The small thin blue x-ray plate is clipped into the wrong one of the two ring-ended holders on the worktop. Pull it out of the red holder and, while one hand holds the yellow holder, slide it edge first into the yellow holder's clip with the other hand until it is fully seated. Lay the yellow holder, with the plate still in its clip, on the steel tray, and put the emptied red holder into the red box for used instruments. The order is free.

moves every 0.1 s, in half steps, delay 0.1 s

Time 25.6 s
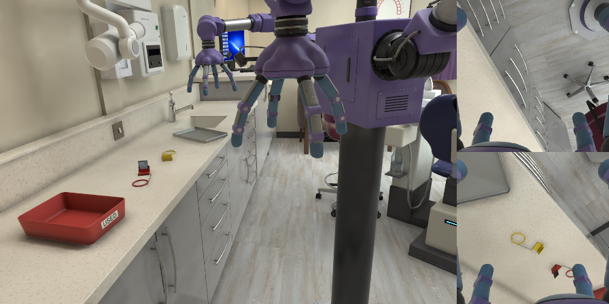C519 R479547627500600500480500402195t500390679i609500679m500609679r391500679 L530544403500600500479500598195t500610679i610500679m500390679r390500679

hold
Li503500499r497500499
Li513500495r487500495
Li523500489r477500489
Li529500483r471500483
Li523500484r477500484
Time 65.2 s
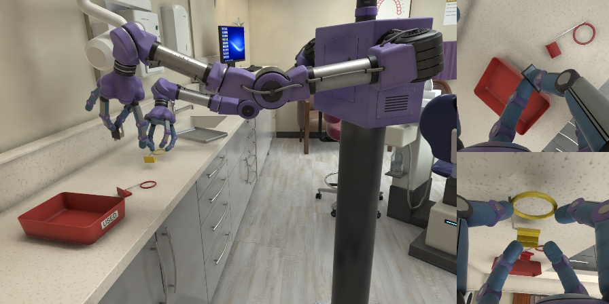C519 R418601580489586451567470432061t500454678i544507677m500534674r467500674 L410554491462589524549497587000t500506679i616500676m500491679r384500676

R530488363500520513500
R526472369499518511500
R520454375499518509500
R511438380500518506500
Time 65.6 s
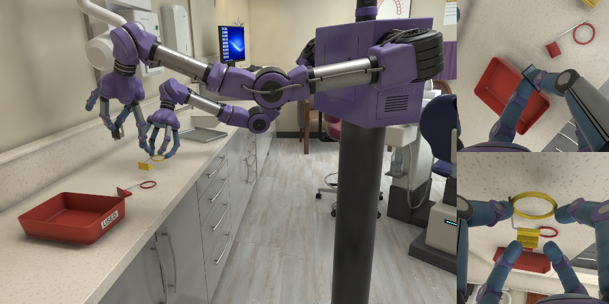C519 R423597552474585454559476423061t500454678i544507677m500534674r467500674 L410554491462589524549497587000t500506679i616500676m500491679r384500676

R504428385501516504500
R496420392502514499500
R494418401501512497500
R493424416504510499500
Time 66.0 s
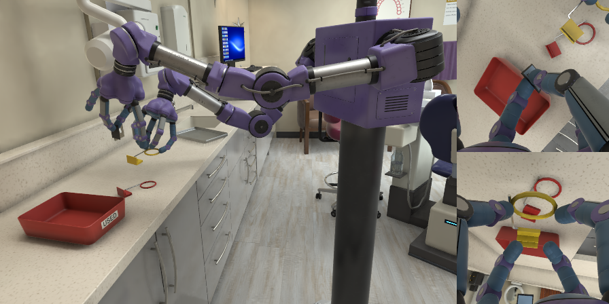C519 R424582528467585458549478416061t500454678i544507677m500534674r467500674 L410554491462589524549497587000t500506679i616500676m500491679r384500676

R492434431504506499500
R489446447
R489458461
R492470475
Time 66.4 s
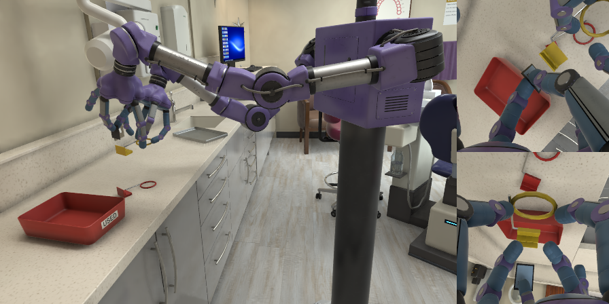C519 R422568514467586461546479414061t500454678i544507677m500534674r467500674 L410554491462589524549497587000t500506679i616500676m500491679r384500676

R495482485
R497490492
R499498498498502501500
hold
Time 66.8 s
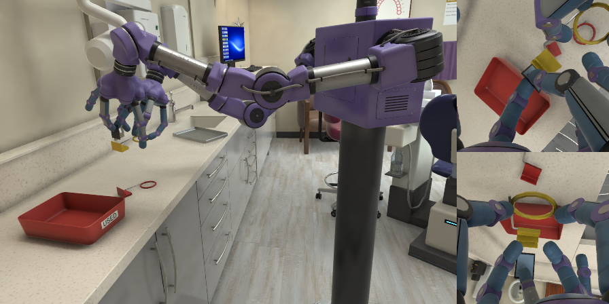C519 R421565512467586461546479414061t500454678i544507677m500534674r467500674 L410554491462589524549497587000t500506679i616500676m500491679r384500676

hold
R500500500
hold
L498502501
L498506501499502498500
L498510501
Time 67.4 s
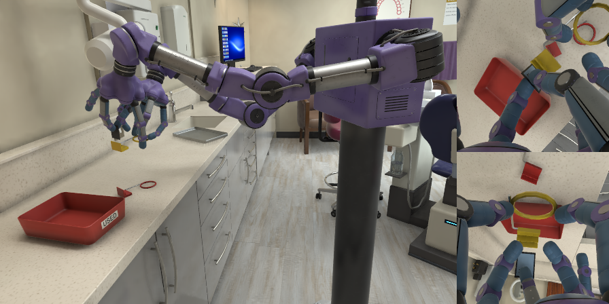C519 R421565512466586461545478413061t500454678i544507677m500534674r467500674 L410554491462589524549497587000t500506679i616500676m500491679r384500676

L498514501
L499516503
L499514503
L499510503
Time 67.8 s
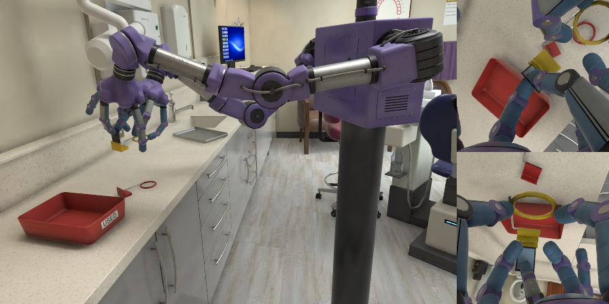C519 R421565512466586461545478413061t500454678i544507677m500534674r467500674 L410557491463590524549497587000t500506679i616500676m500491679r384500676

hold
L500504500
L500502500
hold
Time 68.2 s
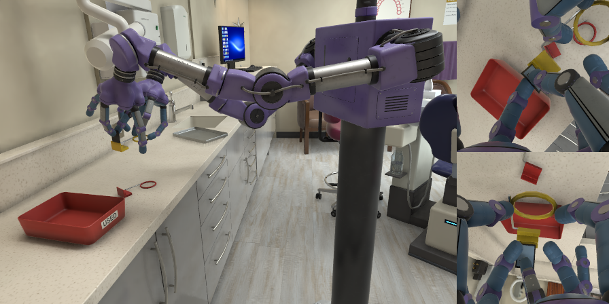C519 R421565512466586461545478413061t500454678i544507677m500534674r467500674 L410558491463589524549497587000t500506679i616500676m500491679r384500676

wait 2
L500502500
L500506500
L500510500
L499512503
L499512503
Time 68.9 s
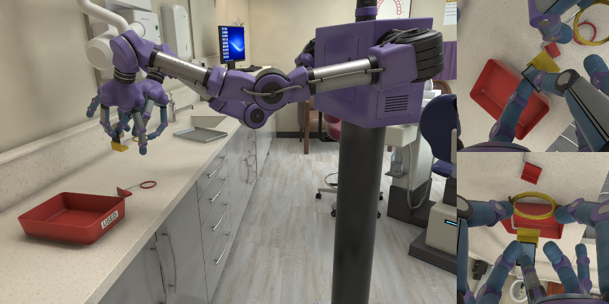C519 R421565512466586461545478413061t500454678i544507677m500534674r467500674 L410560491463589524549497587000t500506679i616500676m500491679r384500676

L501510502
L500508500
L498506501
L498504501
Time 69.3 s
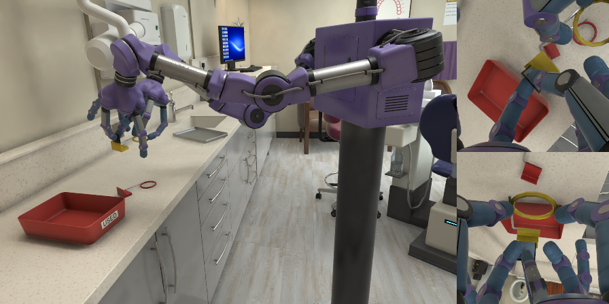C519 R421565512466586461545478413061t500454678i544507677m500534674r467500674 L410562492463589524549497587000t500506679i616500676m500491679r384500676

L500502500
hold
hold
hold
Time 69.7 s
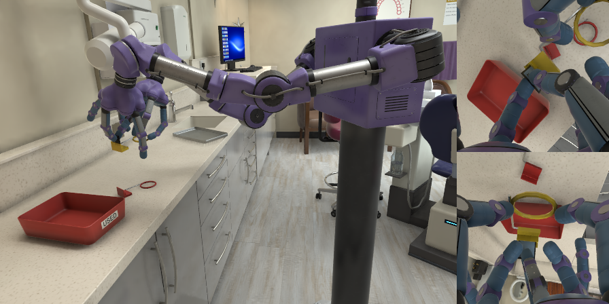C519 R421565512466586461545478413061t500454678i544507677m500534674r467500674 L409563492463589524549497587000t500506679i616500676m500491679r384500676

Lt500496498m500507496
Lt500501500m500501500
Lt500502500m500498500
Lt500504500m500496500
Lt500511499i508500496m500489499r492500496
Lt500516500i519500490m500484500r481500490
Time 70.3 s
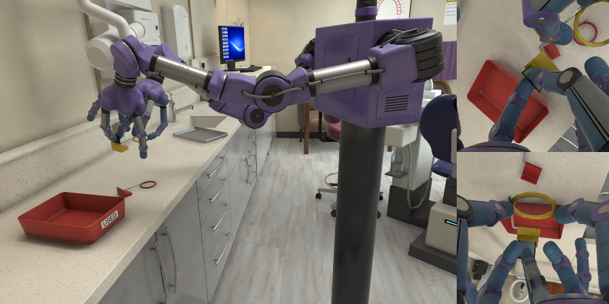C519 R421565512466586461545478413061t500454678i544507677m500534674r467500674 L409563492463589524549497587000t500509679i616500676m500489679r384500676

Lt500512500i520500488m500489500r480500488
Li519500487m500494501r481500487
Li513500490r487500490
Lr491500493
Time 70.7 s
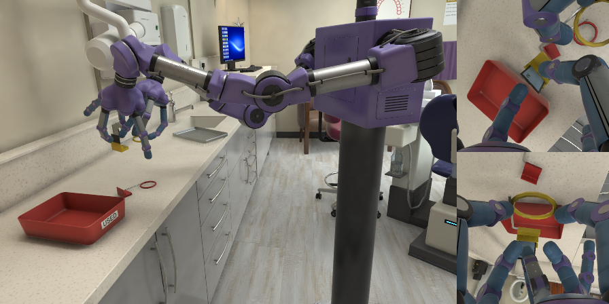C519 R421565512466586461545478413061t500454678i544507677m500534674r467500674 L409562492463589524549497587027t500524679i636500665m500476678r364500665

Li505500496
Lr498500498
L500496500
R501504502 L499492498
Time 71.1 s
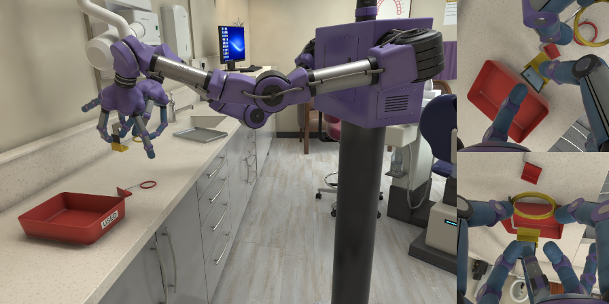C519 R421565512466586461545478413061t500454678i544507677m500534674r467500674 L409562492463589524549497587028t500524679i646500658m500476679r355500658

R499510504 L501482497
R501516508 L503468495
R505522515 L503460495
R509528527 L502458493
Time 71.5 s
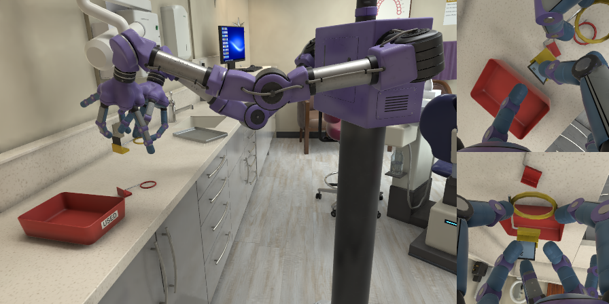C519 R421568513466586461545478413061t500454678i544507677m500534674r467500674 L410557491462589524549497587028t500524679i646500658m500476679r354500658

R511534547500506500500 L501464496
R515536571497516499500 L501474496
R516534592495528497500 L501488497
R514530611494538496500
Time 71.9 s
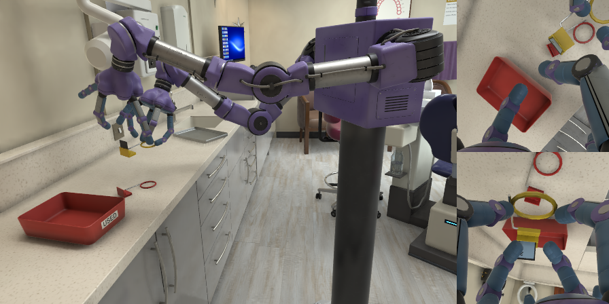C519 R424575525463585463538477410061t500454678i544507677m500534674r467500674 L410551490462589524549497587028t500524679i646500658m500476679r354500658

R513524622496544495500
R515522628497546497500
R517522627497548497500
R520522628497548497500
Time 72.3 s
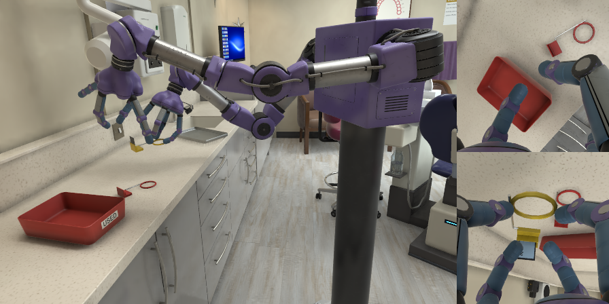C519 R426580551455585473507473404061t500454678i544507677m500534674r467500674 L410551490462589524549497587028t500524679i646500658m500476679r354500658

R520522628497550497500
R521522628497550499500
R523520627499548498500
R523520627499548498500
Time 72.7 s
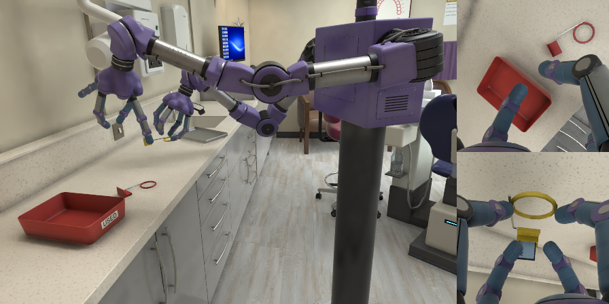C519 R431584579449585489471471409061t500454678i544507677m500534674r467500674 L410551490462589525549497587028t500524679i646500658m500476679r354500658

R523520625499550498500
R525520626502550499500
R527518626502548499500
R527518626500548500500
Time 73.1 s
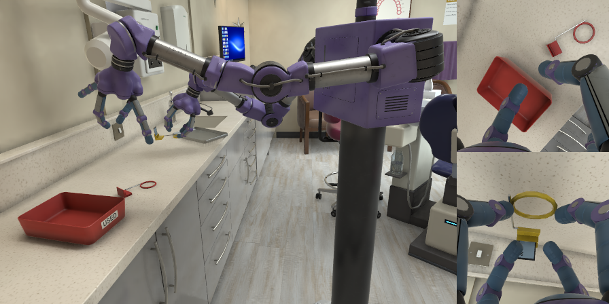C519 R436589606449585508440471425061t500454678i544507677m500534674r467500674 L410551490462589525549497587028t500524679i646500658m500476679r354500658

R527518626500550500500
R529518625503550501500
R529518625503550501500
R531518625501550504500
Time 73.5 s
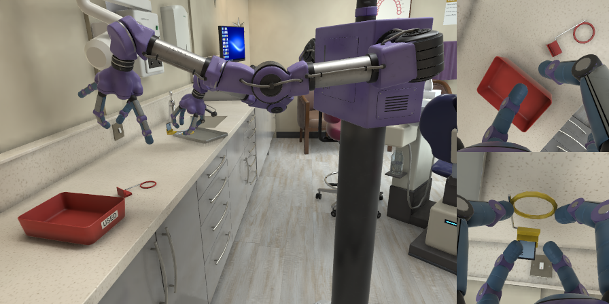C519 R442593634454585527417471452061t500454678i544507677m500534674r467500674 L410551490462589524549497587028t500524679i646500658m500476679r354500658

R531518625501550504500
R533516626503550503500
R533514618504548505500
R530510604502544506500
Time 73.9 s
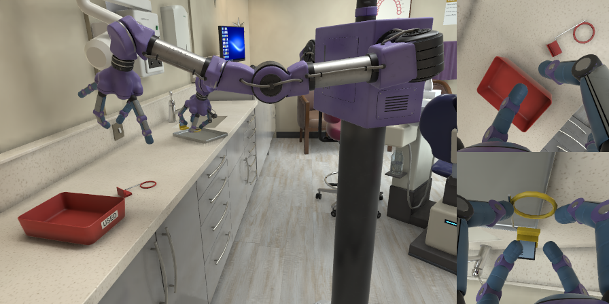C519 R449596661465583543406468485061t500454678i544507677m500534674r467500674 L410551490462589524549497587028t500524679i646500658m500476679r354500658

R523506581502534506500
R516504554501522504500
R510502530503512501500
hold
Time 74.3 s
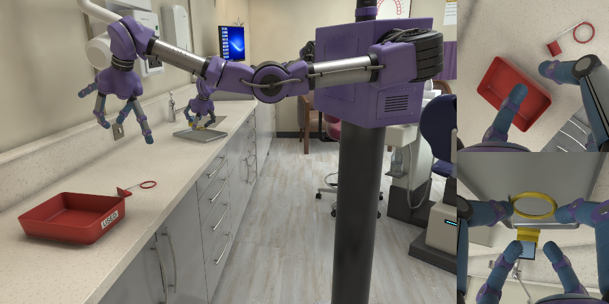C519 R454598677472581551407464505061t500454678i544507677m500534674r467500674 L410551490463589524549497587028t500524679i646500658m500476679r354500658

hold
hold
Lt500504502i498500502m500496502r501500502
Lt500525507i490500508m500475507r510500508
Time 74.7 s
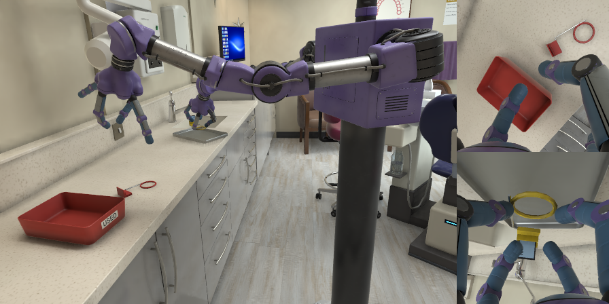C519 R454598677473581552407465506061t500454678i544507677m500534674r467500674 L410551490463589524549497587028t500524679i646500658m500476679r354500658

R500500500 Lt500554508i477500516m500445507r522500516
Lt500571500i469500518m500427499r531500518
Lt500555495i473500514m500437493r527500514
Lt500536492i484500507
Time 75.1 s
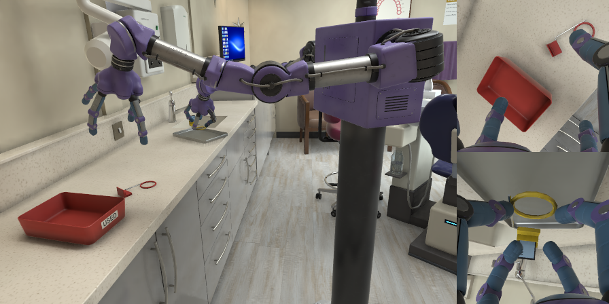C519 R454598677473581552407465506061t500454678i544507677m500534674r467500674 L410551490463589524549497587151t500587686i621500674m500416686r379500674

Lt500517495
hold
hold
Lt500499500
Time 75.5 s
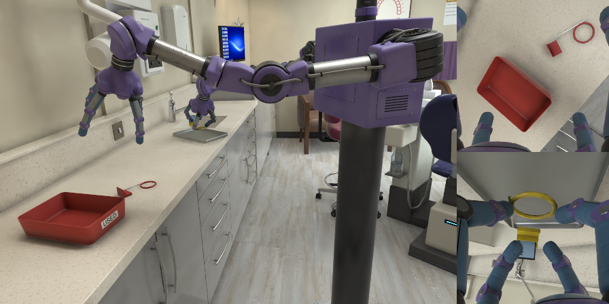C519 R454598677473581552407465506061t500454678i544507677m500534674r467500674 L410551490463589524549497587195t500611679i610500679m500391679r390500679

R500504500 L502506499498504501500t500486500i488500500m500512500r512500500
R500514500 L503514497498510501500
R500526500 L503532495497518505500i489500500m500511500r511500500
R500536500 L500550494497530511500t500494499i489500499m500510499r511500499
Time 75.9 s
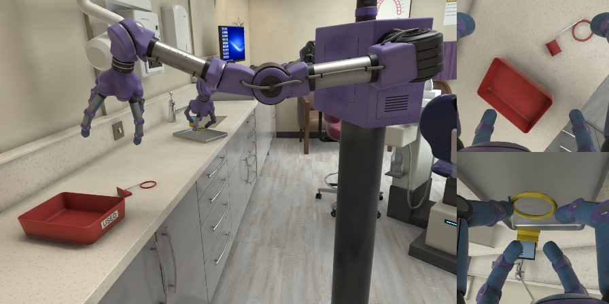C519 R454600678473581552407465506061t500454678i544507677m500534674r467500674 L410553490463589525554498584177t500599679i599500679m500402679r401500679

R499540498 L497566499499538515500t500495500i489500500m500511500r511500500
R499532498 L491574503498542520500t500494500i489500500m500511500r511500500
R500520500 L486576509497542524500t500493500i488500500m500512500r512500500
R501512502 L482574510497540528500t500492500i488500500m500511500r512500500
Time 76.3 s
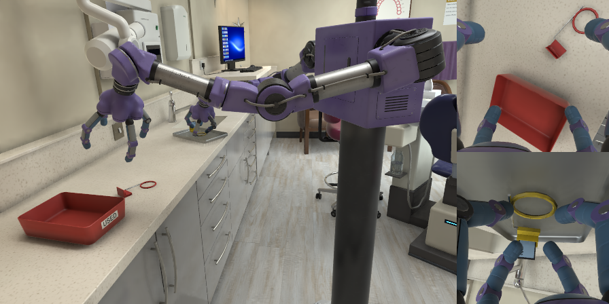C519 R454607677473581552407465506061t500454678i544507677m500534674r467500674 L409567490461585534575508566158t500592679i587500679m500414679r414500679

L481570513497536530500t500492500i488500500m500511500r512500500
L481570513497534530500t500492500i488500500m500512500r512500500
R500500500498500501500t500506497i492496497m500502501r498500500 L482568515496534531500t500491500i488500500m500512500r512500500
R500498500t500500499i500496499m500510503r490500502 L484568516494532532500t500491500i488500500m500512500r512500500
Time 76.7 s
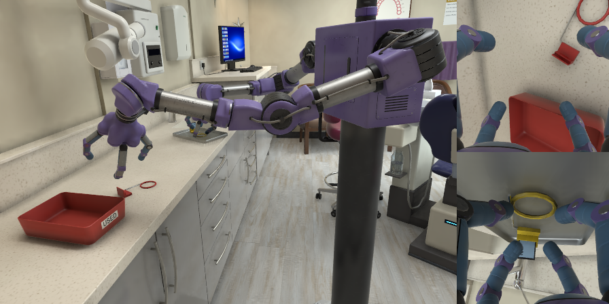C519 R454608677473581552407465506061t500454678i544507677m500534674r467500674 L405581493454577544586527543134t500582679i572500679m500428679r428500679

R500496500t500493500i508493501m500518504r481500504 L487564519494528532500t500490500i488500500m500512500r512500500
R499494498t500491501i512493502m500519504r480500504 L489558518493522530500t500491500i488500500m500512500r512500500
R500492500t500491501i512495502 L492546515493516523500t500489500i488500500m500512500r512500500
R500490500t500496501i506498501 L496532512495510516500t500488500i488500500m500512500r512500500
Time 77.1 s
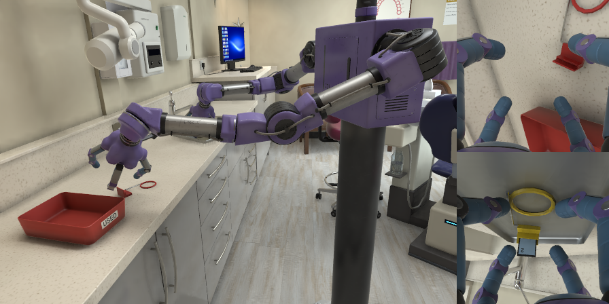C519 R454607677472581551407464506086t500446678i552501678m500552678r448500678 L402594497448569550585547524108t500570679i558500679m500442679r442500679

R500482500t500496500i505499500m500505500r495500500 L498514507497506509500t500488500i488500500m500513500r512500500
R500470500i503500500m500504500 L501506502499502504500t500488500i488500500m500513500r512500500
R501458502t500498500 Lt500488500i488500500m500513500r512500500
R501450502 Lt500488500i488500500m500512500r512500500
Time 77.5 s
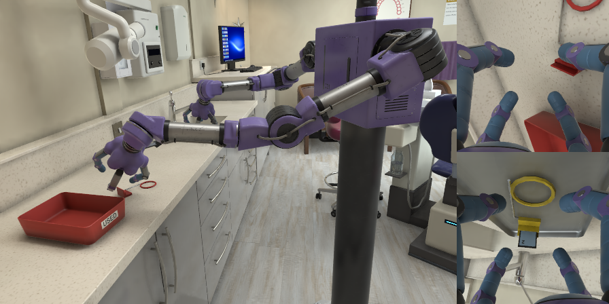C519 R454602677472581552407464506097t500441678i558500679m500558679r442500679 L402597498445567550583553520078t500554679i544500679m500457679r457500679

R500454500 Lt500488500i494500500m500506500r506500500
R500466500 Lt500487500i494500500m500505500r506500500
R500482500 Lt500488500r503500500
R500492500 Lt500498499i493500498m500507498r507500498
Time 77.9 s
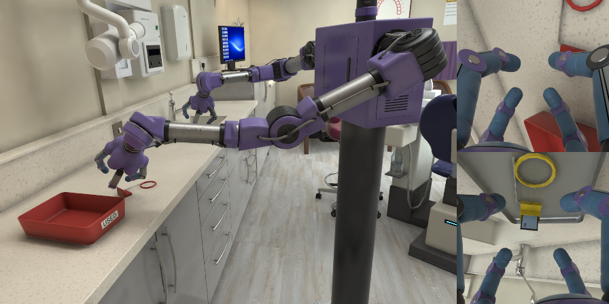C519 R454594677472581552407464506098t500441679i559500679m500558679r442500678 L402597498445567550583553520053t500539679i534500679m500466679r466500679

Lt500496500i499500500m500501500r501500500
hold
hold
L499508503i501500500m500499500
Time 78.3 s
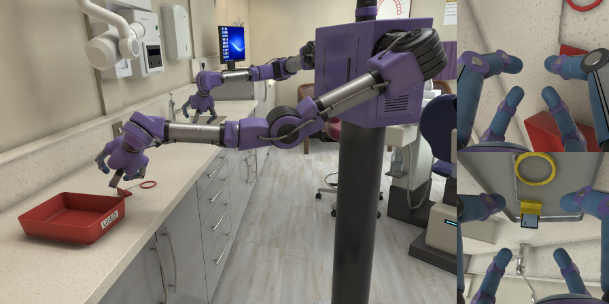C519 R454593677472581551407464506098t500441679i559500679m500558679r442500678 L402597498445567550583553520045t500533679i532500679m500468679r468500679

L499518503
L499530503
L496538501500498500500
L499538503
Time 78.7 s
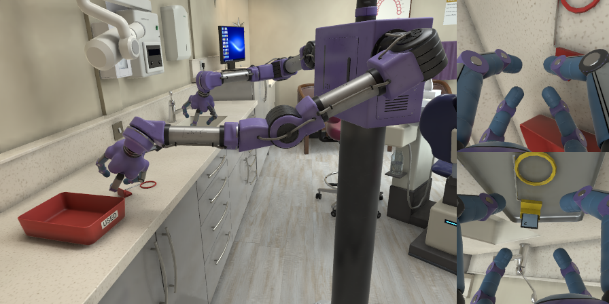C519 R454593677472581551407464506098t500441679i559500679m500558679r442500678 L401602499445567550583552520045t500533679i532500679m500468679r468500679

L499532503
L500522500
L499512498t500499500i499500500m500501500r501500500
L500506500t500496498i495500498m500506498r506500498
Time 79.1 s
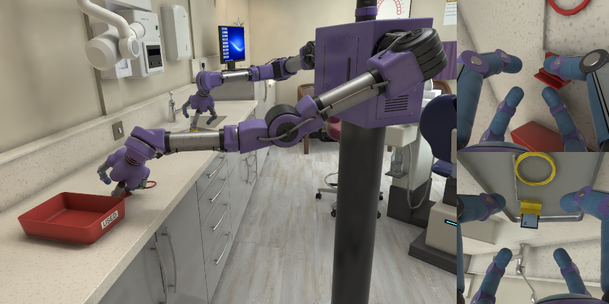C519 R454593677472581551407464506098t500441679i559500679m500558679r442500678 L401607499445567550583553520045t500533679i532500679m500468679r468500679

L500506500t500495500i495500500m500505500r505500500
L500506500t500497498i496500498m500504498r505500498
L500506500t500497501i498500501m500502501r503500501
L500506500t500496501i497500501m500504501r504500501
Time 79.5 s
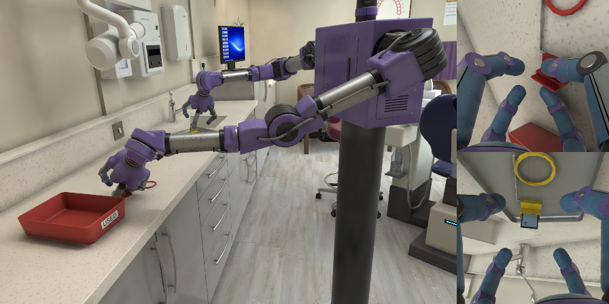C519 R454593677472581551407464506098t500441679i559500679m500558679r442500678 L401609499445567550583553520035t500528678i528500678m500473678r473500678

Lt500498501m500502501r503500501
Lt500496500i496500500m500505500r505500500
Lt500496501i495500500m500506500r506500500
Lt500496501i495500500r506500500
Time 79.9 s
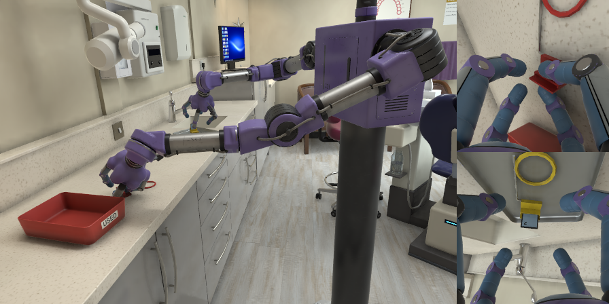C519 R454593677472581551407464506098t500441679i559500679m500558679r442500678 L401609499445567550583553520027t500523678i525500679m500476679r477500679

Lt500495500i495500500m500506500r506500500
Lt500494500i494500500m500506500r506500500
Lt500494500i494500500m500506500r506500500
Lt500500499i494500500m500506500r501501499
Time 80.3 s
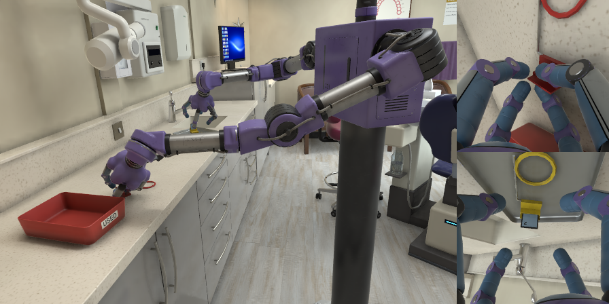C519 R454593677472581551407464506098t500441679i559500679m500558679r442500678 L401609499445567550583553520015t500518680i519500679m500483680r483499680

Li494500499m500506499
Li494500499m500507499
Li494500499m500504499
Li495500500m500501499
